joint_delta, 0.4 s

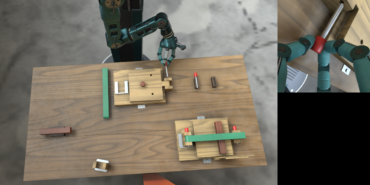R joints -106 -10 126 -29 -91 152, 161 258 50, 69 -11 -71, 25 -89 38, 8, tips 0 -24 157, 8 4 151, -4 2 148. Torso joints 714. Base. Camera 715 165 1221, -30 -3 -95, -8 100 -1

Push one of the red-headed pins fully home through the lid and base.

R520489495508527494492t500526489i492495496m516490489 B500500500
